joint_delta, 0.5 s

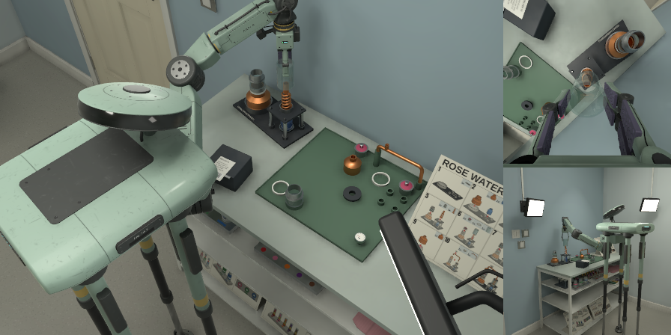R joints -57 117 74 70 -112 -112 20, 744 151 293, 0 0 -100, 67 74 0, 56. Torso joints 597. Base. Camera -257 -909 1442, 41 53 -75, 74 -67 -7

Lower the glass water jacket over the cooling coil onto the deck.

R465450523596518563466491 B500500500
